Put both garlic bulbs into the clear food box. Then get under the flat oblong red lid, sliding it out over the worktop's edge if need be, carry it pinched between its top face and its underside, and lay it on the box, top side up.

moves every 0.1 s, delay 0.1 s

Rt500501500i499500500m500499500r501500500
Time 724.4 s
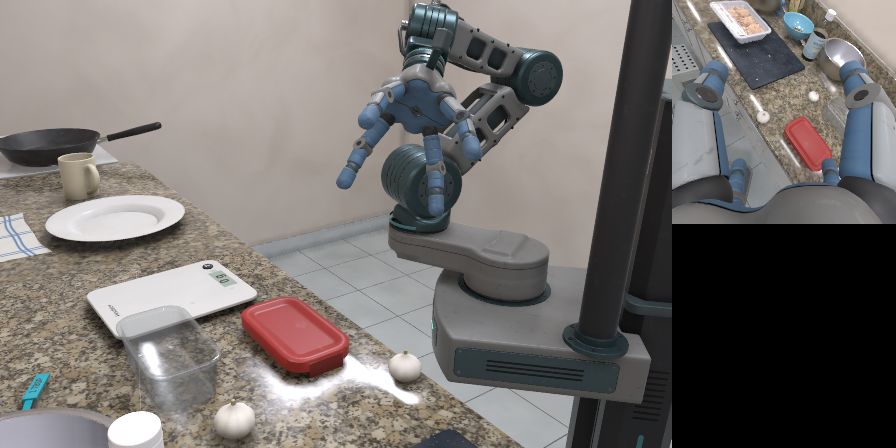C521 R525549438478559422419534548161t500407658i593500658m500593658r407500658e588532524

R499505495501500498500t500512500i488500500m500488500r512500500
R496514486501499495500
R493525476502499492500t500511500i489500500m500489500r511500500
R492532468503499489500t500510499i490500499m500490499r510500499
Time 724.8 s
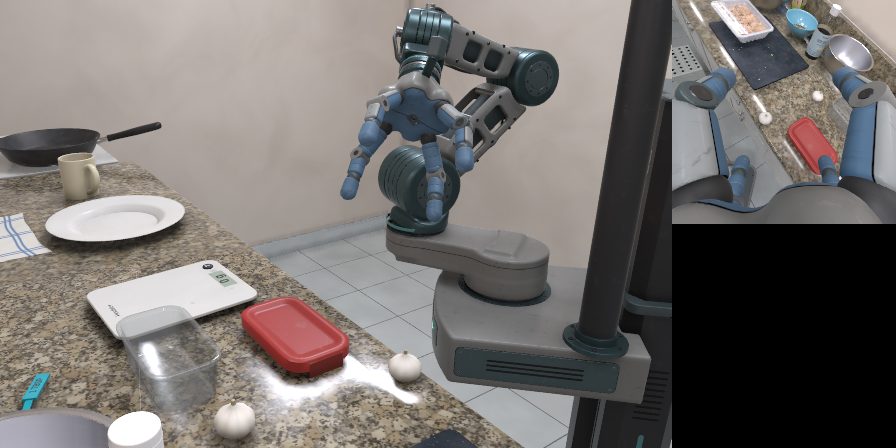C521 R524553434482561423421537548146t500418658i583500658m500583658r417500658e586532523

R495529472503499491500t500511500i489500500m500489500r511500500
R498519483502500495500t500511500i489500500m500489500r511500500
R500510493501500498500t500512500i489500500m500489500r511500500
R500508495500500498500t500511500i489500500m500489500r511500500
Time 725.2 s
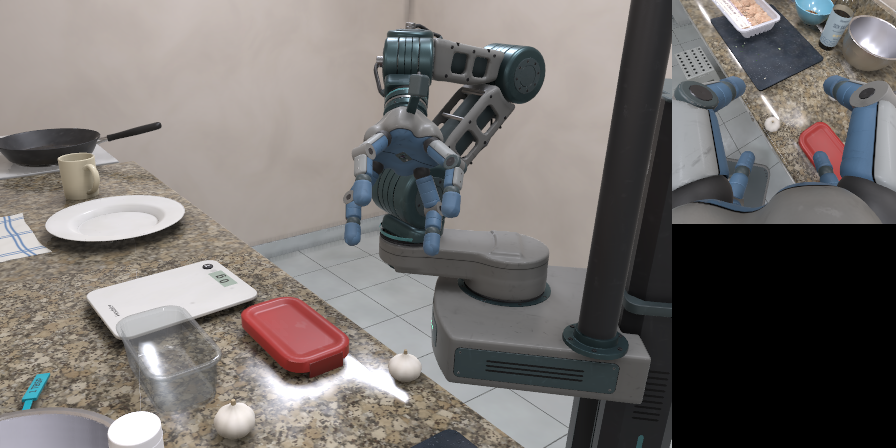C521 R522564424490565425425544549119t500432658i570500658m500570658r430500658e578530517

R499508493501500498500t500511500i489500500m500489500r511500500e493498503
R499507494500500498500t500512500i489500500m500489500r511500500e483495516
R499507495500500497500t500512500i489500500m500489500r511500500e466489534
R500508495t500511500i489500500m500489500r511500500e452485540
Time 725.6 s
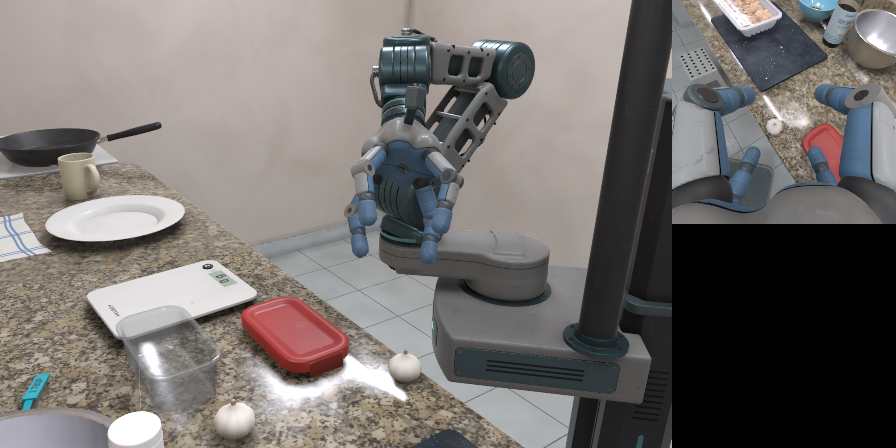C521 R522567422492566425426547549096t500444658i559500658m500559658r441500658e574529520

R501509494501500499500t500505500i489500500m500489500r511500500e461487527
R501509493t500504500i495500500m500495500r505500500e478493509
R501512491501500498500e483490498
R502525483501500496500t500506498i493500498m500493498r507500498e471478490
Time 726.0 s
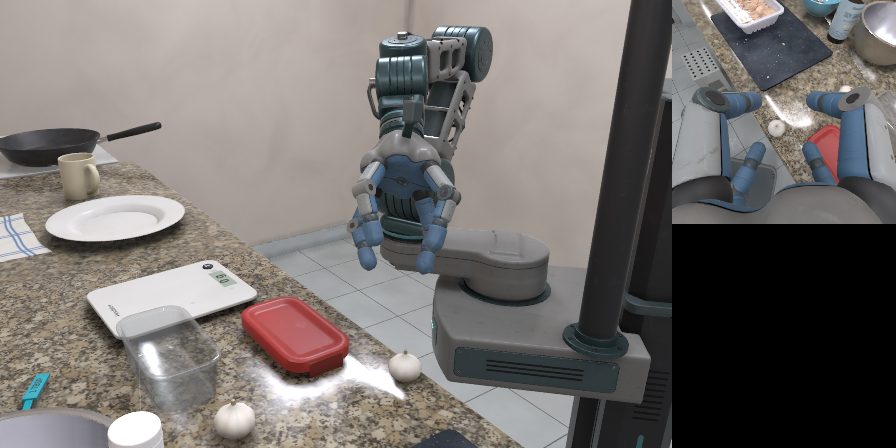C521 R522572418495567426427548549077t500453658i549500658m500549658r451500658e557522530

R504535479501500495500t500501500i498500500m500498500r502500500e467474480
R505533481501500496500t500499500e474479476
R504523487e483487480
R502511494500500499500e493495489
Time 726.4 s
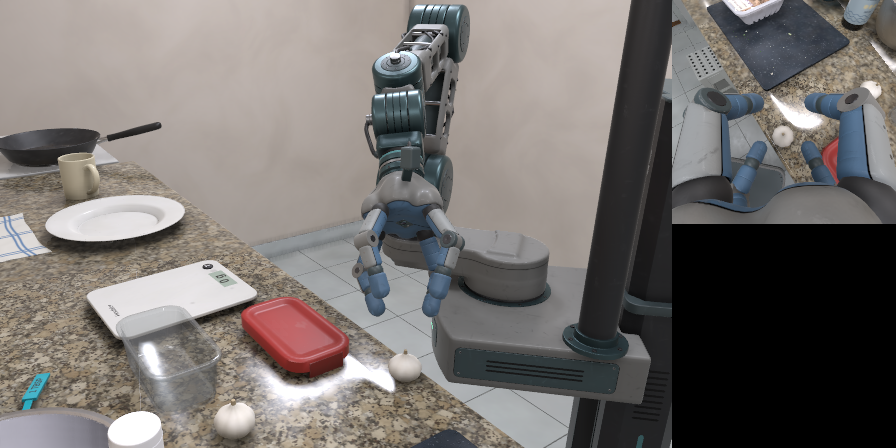C521 R524583411498568427430551550074t500454657i546500658m500546658r454500658e548514523

R501503498
hold
hold
hold
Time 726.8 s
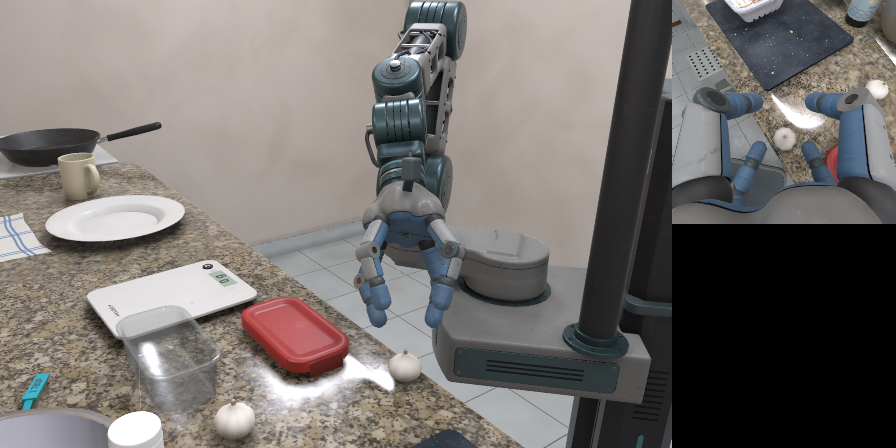C521 R524585410499568427430552550075t500453657i547500658m500547658r453500658e546513520

R500508497500501500500
R500516494500502500500
R499521492501502500500
R499522492501502500500
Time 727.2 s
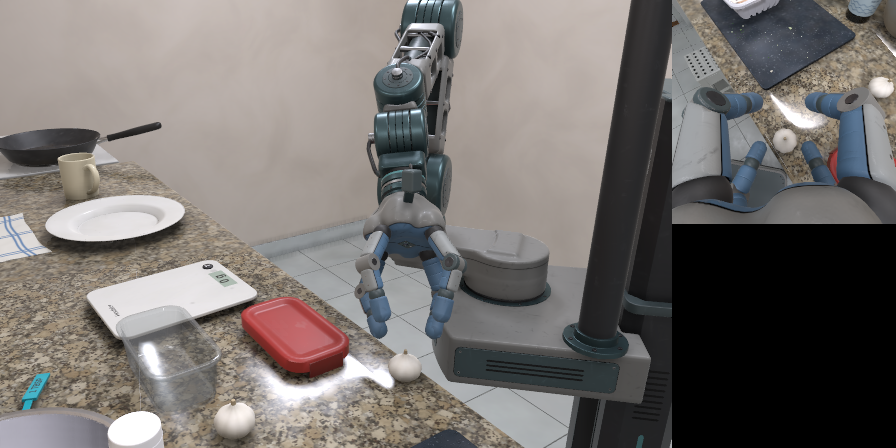C521 R524589408498569427431552551075t500453657i547500658m500547658r453500658e544512518

R499521493501502500500
R499517494501502500500t500506500i493500500m500493500r507500500
R500510496t500512500i487500500m500487500r513500500
R501505498500501500500t500512500i487500500m500487500r513500500
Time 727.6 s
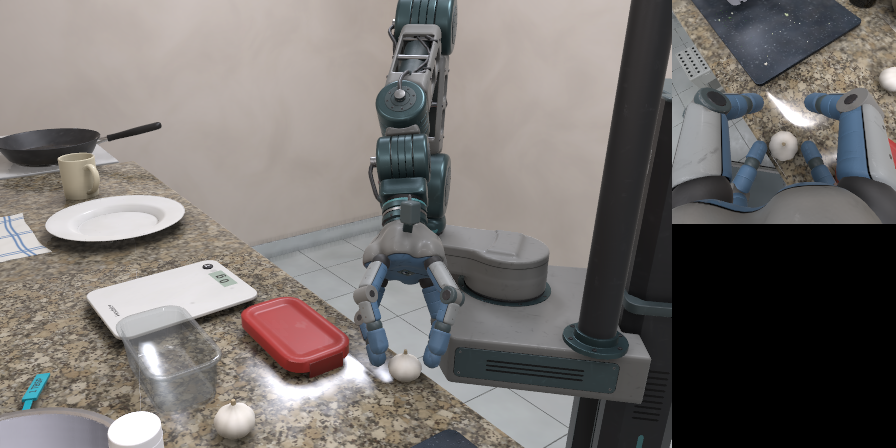C521 R523597405496570428433551554069t500456657i544500658m500544658r456500658e540510509

Rt500512500i487500500m500487500r513500500
Rt500502500i495500499m500495499r505500499
Rt500506498i490500497m500489496r511500496
Rt500509496i485500494m500482493r518500493
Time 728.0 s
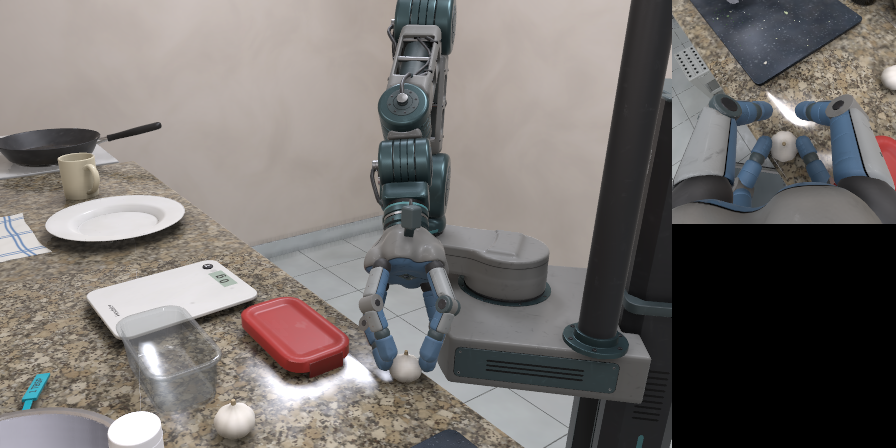C521 R523598405495570428433551554049t500468657i531500657m500535658r465500658e540509508

Rt500511496i484500494m500480493r520500493
Ri489500496
Ri495500498
Rt500501500m500481493r520500493
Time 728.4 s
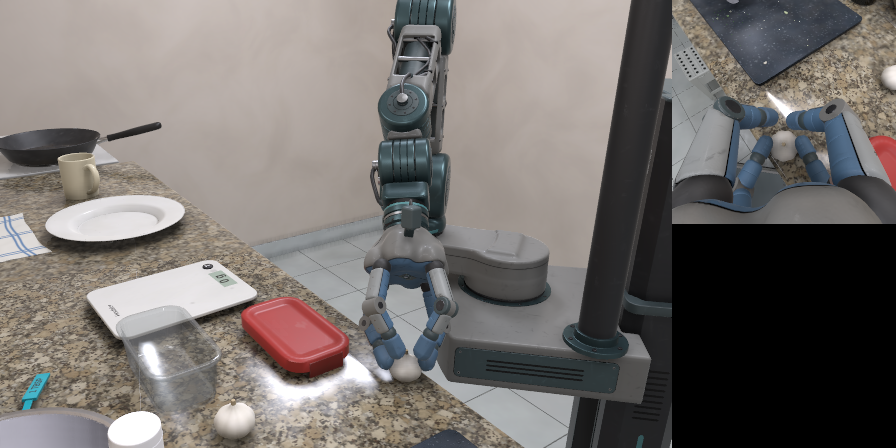C521 R523598405495570428433551554036t500478653i516500652m500533658r467500658e540509508

Rt500501500m500480493
hold
R499498501i499500500
R493489501t500501500e507499504
R486479501r521500493e510499507
R477469502500501500500
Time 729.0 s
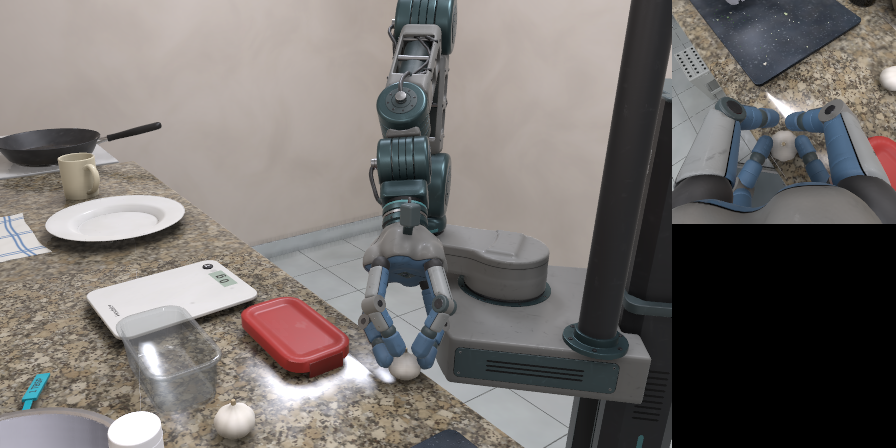C521 R522597405495570428433551554035t500479653i515500652m500533658r466500658e541509509

R468465500501504500500m500480493
R460472500502509499500t500500501m500481494r520500493
R456483501503514498500t500492504i513500506m500495499r506500499
R454492501504517497500m500494499
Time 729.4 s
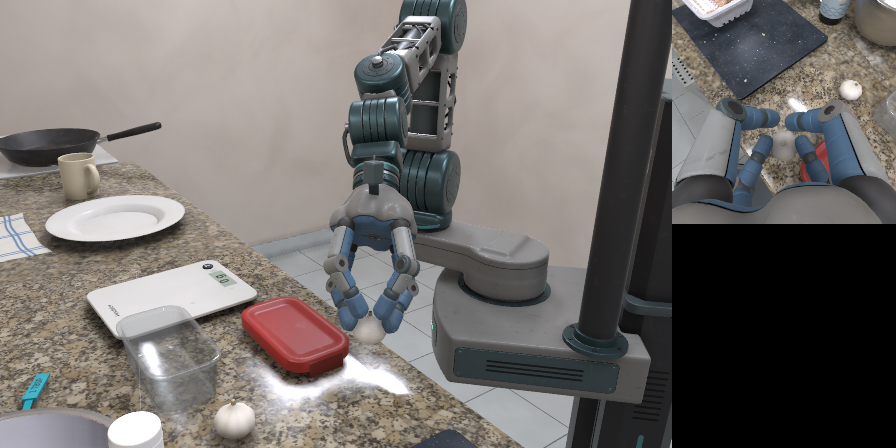C521 R507583406490571431439550561035t500480654i515500652m500533659r467500659e543509510

R455495500504518497500i512500505m500492498r508500498
R456497501504519497500m500491498r510500497
R456497500504519498500m500489497r511500496
R455497500505518498500m500488497r512500496
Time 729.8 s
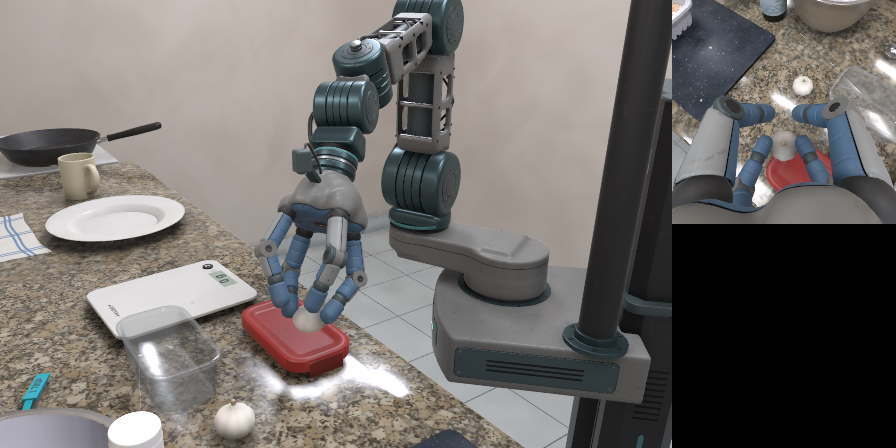C521 R490581407478575438456549576043t500472657i527500657m500534659r465500659e540509506

R456497500505518498500m500487496r513500496
R456497501504518498500m500486496r514500496
R456497501504518498500m500486495r515500495
R456497500505519498500m500485495r516500495
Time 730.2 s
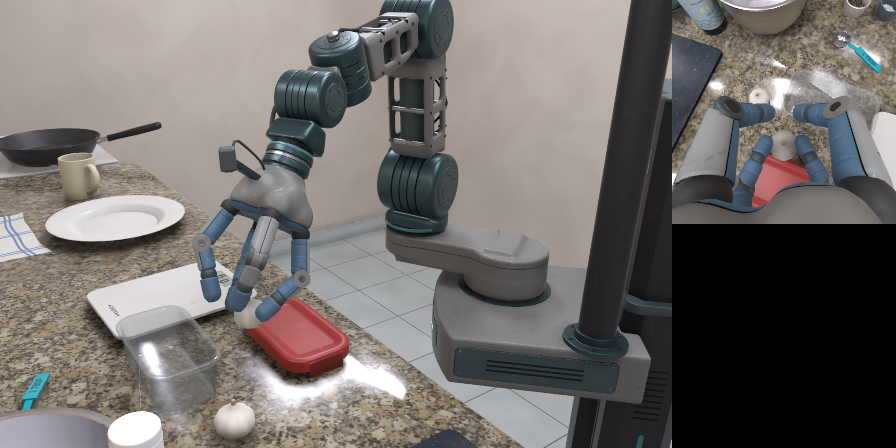C521 R471580407466580451480545587042t500472657i528500657m500533659r466500659e533510496

R456497500505519498500m500484494r517500494
R457497500504518498500r518500493
R459497500504516498500m500495498r506500498
R467498500503513499500m500506502r494500502
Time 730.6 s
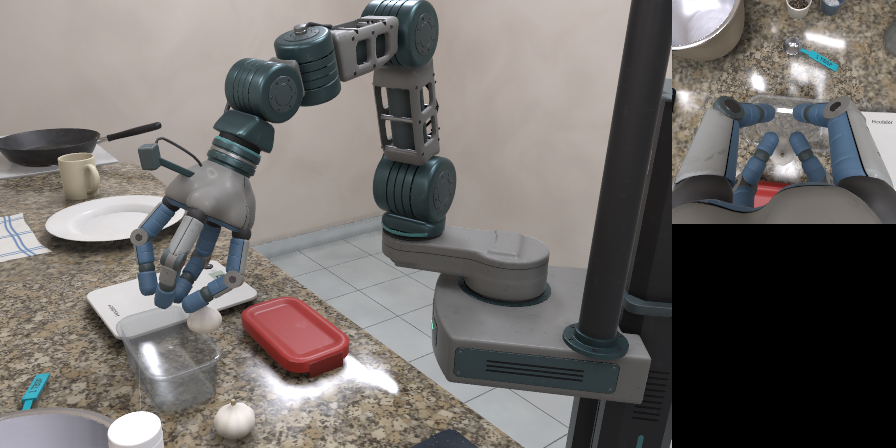C521 R452579408459585467506539592030t500472657i528500657m500521655r480500655e525512484

R476499499502510499500m500509503r491500504
R487499501501506500500r492500503
R496499500
Rm500502501
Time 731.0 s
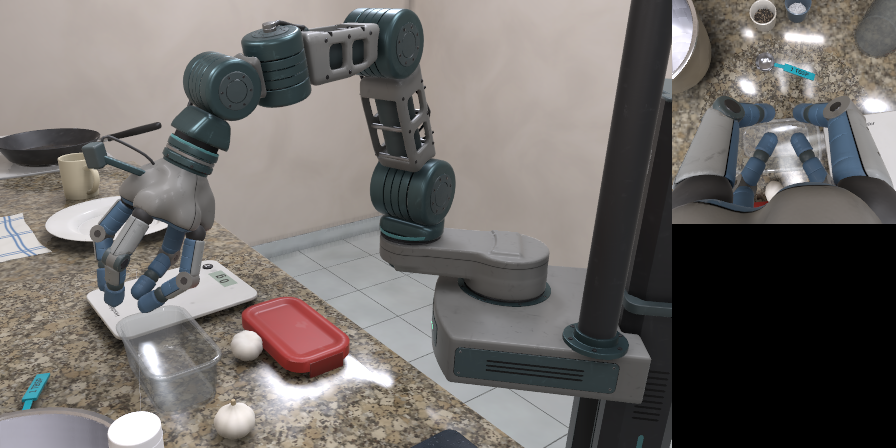C521 R441579409457587476521536591035t500472657i528500657m500526657r474500657e519514476

hold
Ri501500500r499500500
Rt500490503i513500504m500510503r486500504
Rt500469506i544500505m500526505r456500505
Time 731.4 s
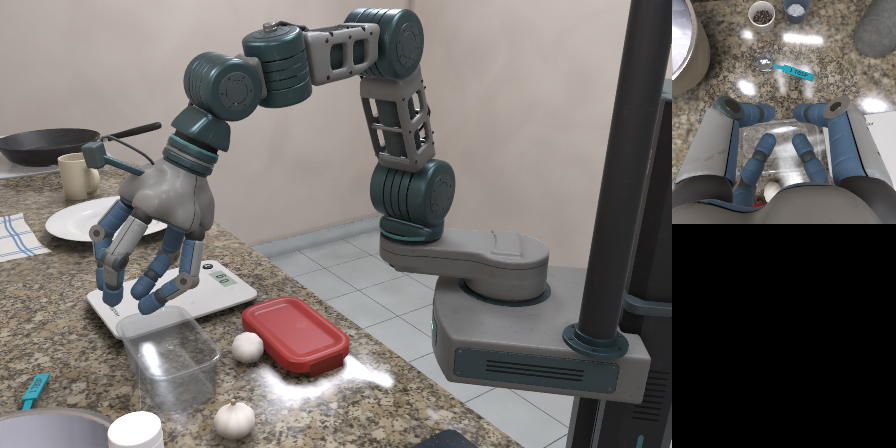C521 R441579408456587476521536591038t500472657i528500658m500528658r472500658e519514476

Rt500453505i573500495m500549504r427500495
Rt500454500i580500480m500551499r420500480
Rt500466495i559500476m500539496r441500476
Rt500478494m500525494
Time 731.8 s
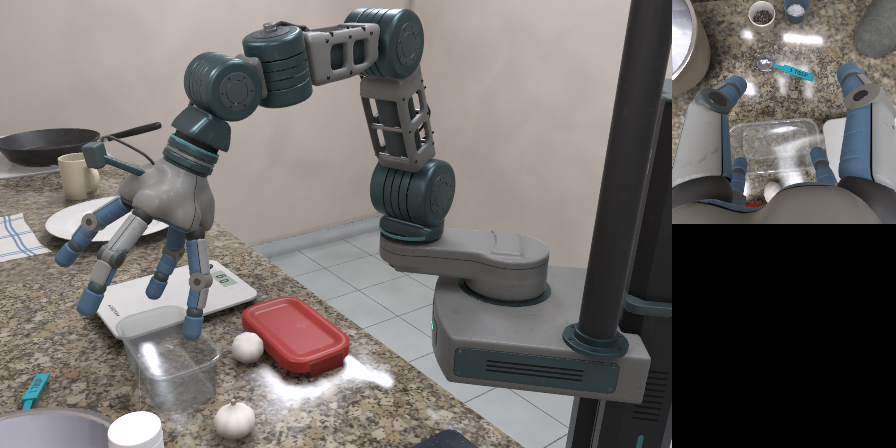C521 R441579408456587476520536591143t500419661i610500649m500580661r390500649e519514476

Ri514500489r487500489
Rr494500495
R500500501501499500500t500504499m500496499
R504501502502497498500t500512500m500488500
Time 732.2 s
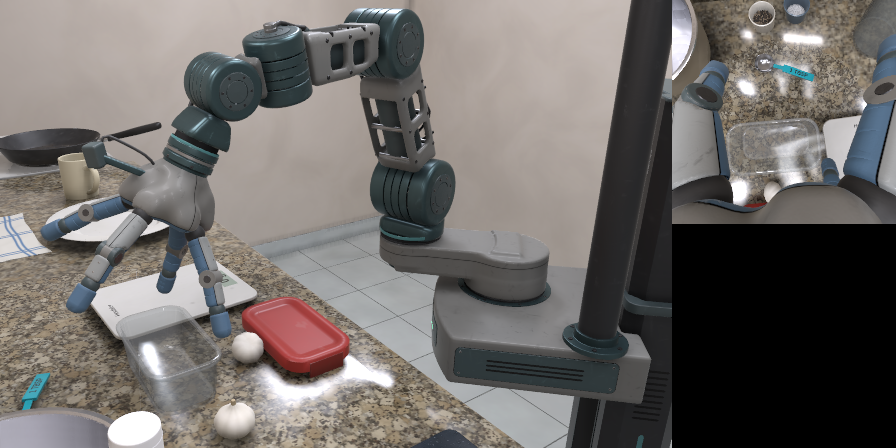C521 R441579408456587476520536591161t500407658i623500639m500592658r377500639e519514476

R509502504504494497500t500512500
R515503506506490495500t500512500m500489500
R519504507507487494500t500511500m500489500
R520505508507486493500t500511500m500489500
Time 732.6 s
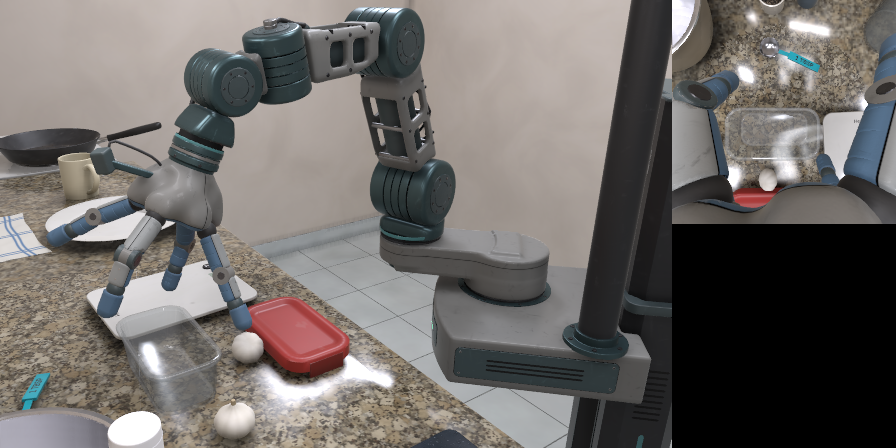C521 R446580410463590478511528595138t500422658i624500638m500579658r376500638e519514476

R520505508508486492500t500511500m500489500
R520505508508486492500t500511500m500489500
R521505507508486492500t500511500m500489500
R521505508508486493500t500511500m500489500
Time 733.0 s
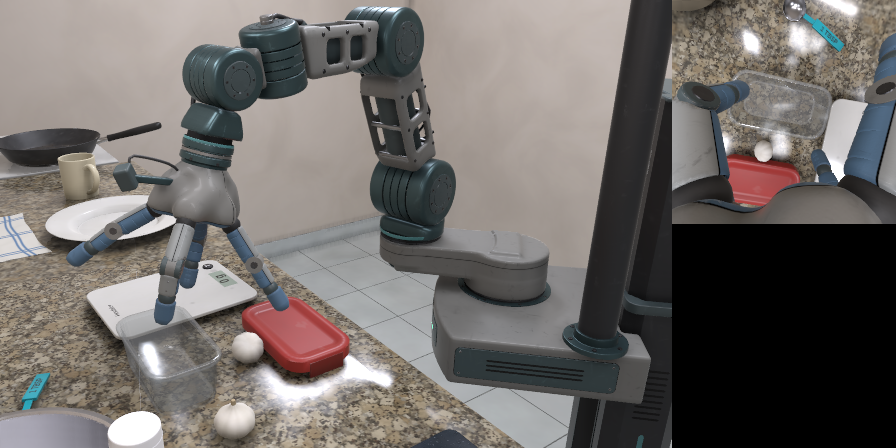C521 R455582414477596482494517598112t500436658i624500638m500566658r376500638e519514478

R521505507509486493500t500512500m500489500
R521506507509486492500t500512500m500489500
R520506507508486492500t500512500m500488500
R520505507508486493500t500512500m500488500
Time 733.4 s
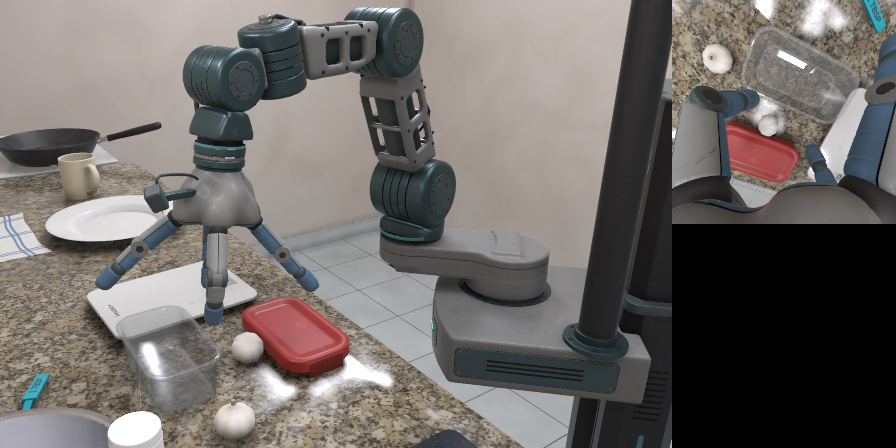C521 R466585417492599492472506596081t500452658i624500638m500552658r376500638e519514476

R519505507507487493500t500506500m500487500
R516504505506490494500t500505500m500494500
R511503505505493496500t500501499m500498499
Rt500506499i499500501m500495499r501500501
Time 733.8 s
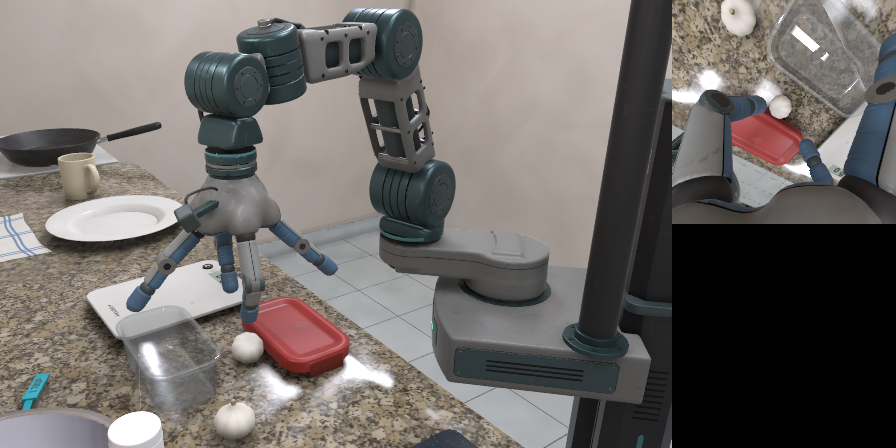C521 R472587420501600500458500591064t500459658i624500638m500542658r376500638e519514475

R502501500501499499500t500501500i501500500m500497500r501500500
Rm500498500r500500499
Rr499500499
R500501500
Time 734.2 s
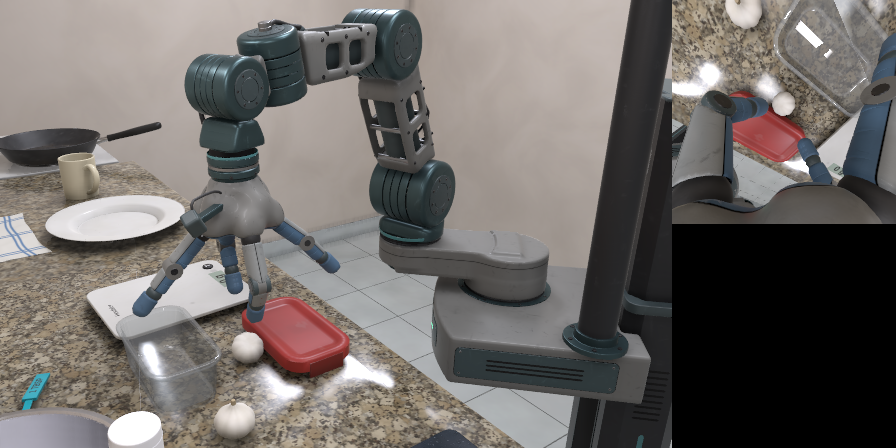C521 R473587420502600501457500590060t500461658i624500638m500539658r377500638e518514474

R500511499500502499500e495505500
R500521498500504499500
R500527499500503499500
R501528499500502499500
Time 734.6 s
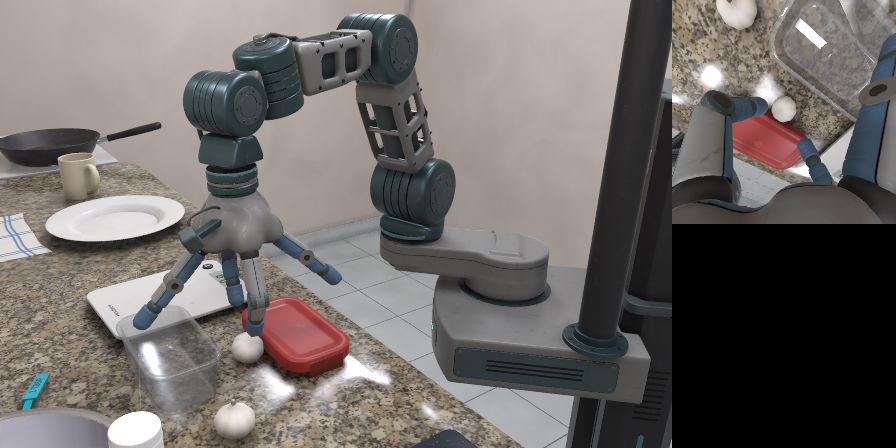C521 R473594419503600501460500592060t500461658i624500638m500540657r375500637e516516474

R500526500
R500521500t500506500m500494500
R500513500t500512500m500488500
R500505500t500512500m500488500
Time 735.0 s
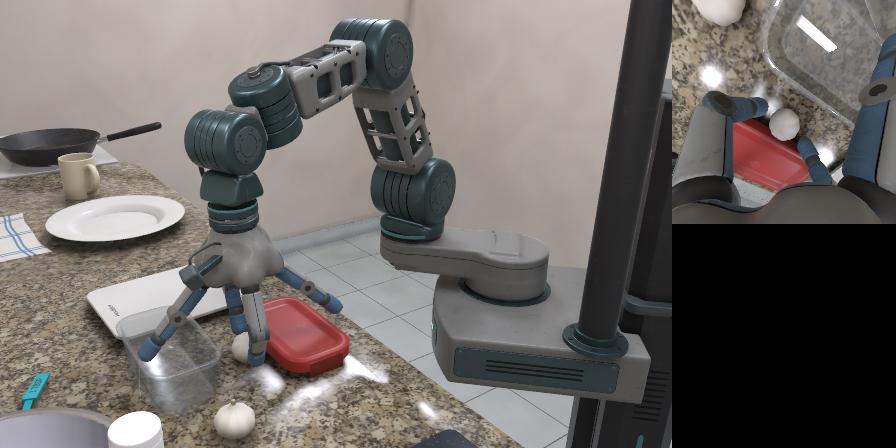C521 R473603419504600501461500592051t500466658i624500638m500535658r375500638e515518472

Rt500511500m500488500
Rt500504498i499500501m500495498r502500501
Rt500504500i499500500m500496500r501500500
Rt500503499m500495498r501500501
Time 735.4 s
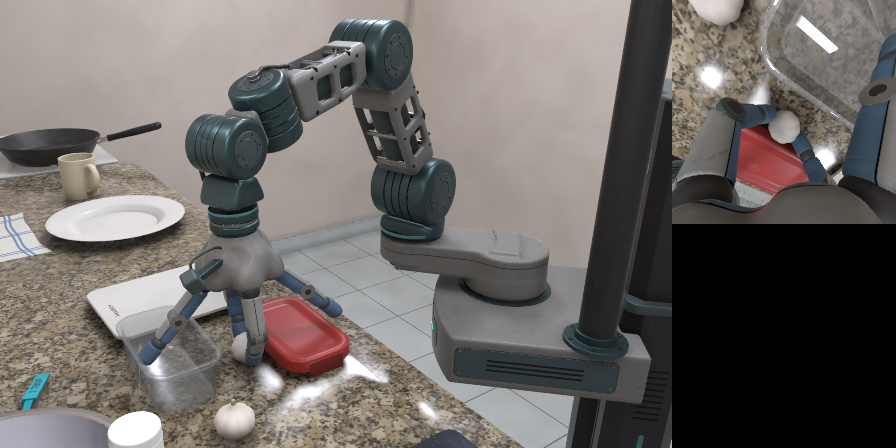C521 R473603419503600501461500592034t500474657i624500638m500527657r376500638e515518472

Rt500507497i497500503m500490496r502500502
Rt500511495i494500505m500484493r504500504
Ri493500505r507500506
Rt500509496i493500505r507500505
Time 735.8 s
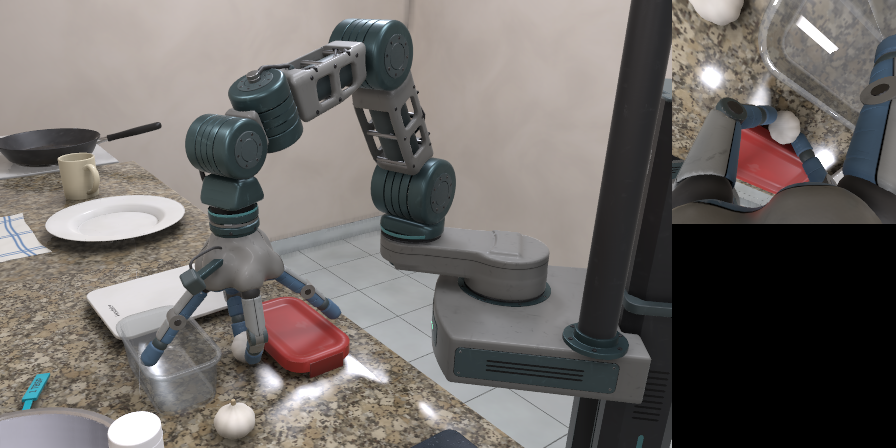C521 R473603419503600501461500592031t500476657i619500642m500526657r380500641e515518472

Ri493500505r507500505
Ri493500505r507500505
Ri493500505r507500505
Ri493500505r507500505e499505503
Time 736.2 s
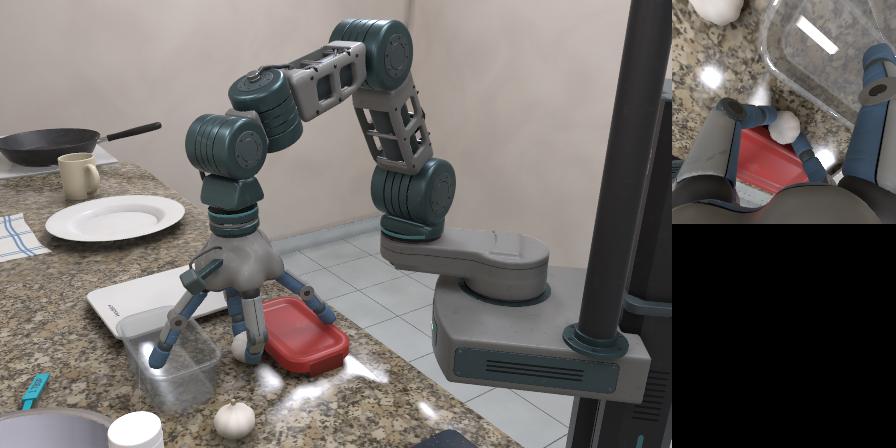C521 R473603419503600501461500592031t500476657i612500647m500525657r387500646e515518472

Ri493500504r507500505e498510505
Ri493500504r507500504e499512506
Ri492500504r507500504e500514506
Rr507500504e500513504
